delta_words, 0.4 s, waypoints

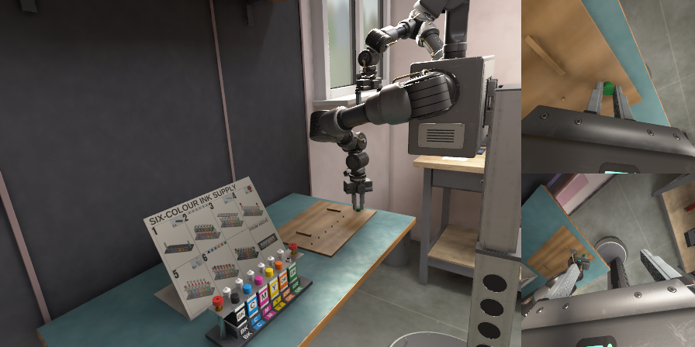R 481 176 1514, 0 100 0, 89 0 46, 110. L 366 578 1307, 0 100 0, 100 0 6, 19. Base. Camera 606, -3 28 96, 100 10 0

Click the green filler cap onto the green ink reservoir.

R right 0 L left 1 up 11 near 1 close 11 B500500500
